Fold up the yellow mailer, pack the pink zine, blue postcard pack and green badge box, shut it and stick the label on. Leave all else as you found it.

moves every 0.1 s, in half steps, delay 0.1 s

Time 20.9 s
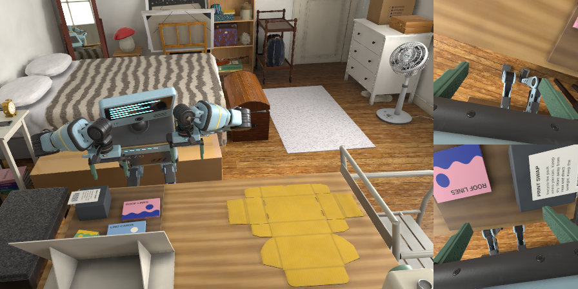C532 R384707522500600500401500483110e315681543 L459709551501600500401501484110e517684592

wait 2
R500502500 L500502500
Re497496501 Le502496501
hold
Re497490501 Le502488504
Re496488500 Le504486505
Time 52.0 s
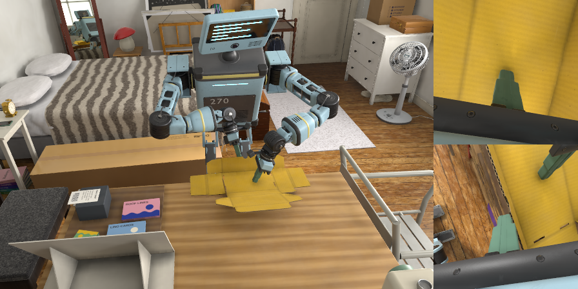C532 R518728576528589465498464407000e428677573 L532740549465594496492501600000e613669592

R505498433509498501500
R506508436
R502506457
R501500479
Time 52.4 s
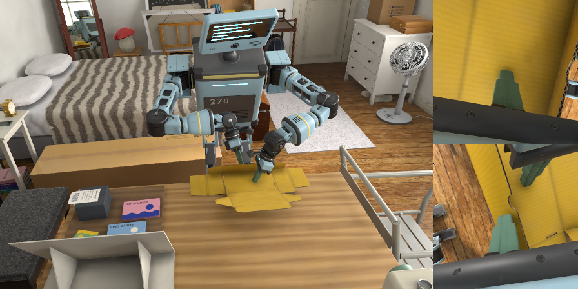C532 R519729565528591469499468405000e426676573 L532740549465594496492501600000e613669593

hold
hold
R451498515513496510500e463482503
R405500534527492517500e429472513
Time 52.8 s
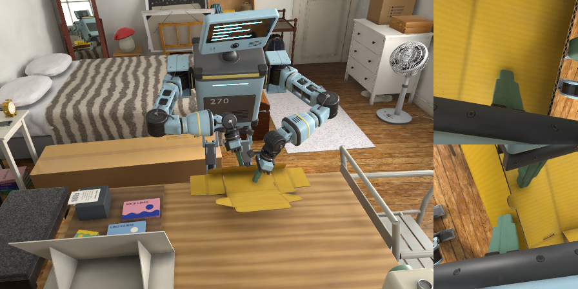C532 R515729566527592472501471404000e424675573 L532740549465594496492501600000e613670592

R386504539532492517500
R391508534529492513500
R401514529527494509500
R413514517524496507500
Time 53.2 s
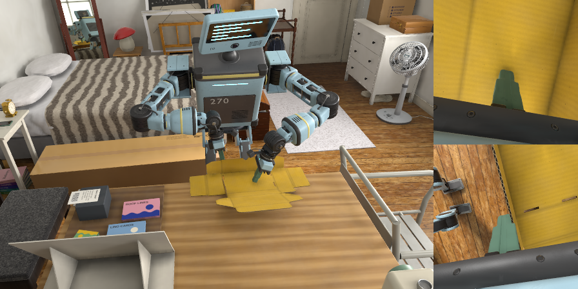C532 R493730574519598494508492401000e405672579 L532740549465594496492501600000e613669593

R437506488517498503500
R465496458
R494494440
R512494437
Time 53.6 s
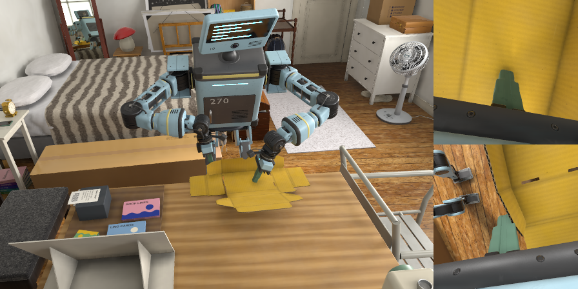C532 R484730569518598501509500400000e398671583 L532740549465594496492501600000e613669593

R533492445e542490474
R546488458500500500500
R557486478
R562488498
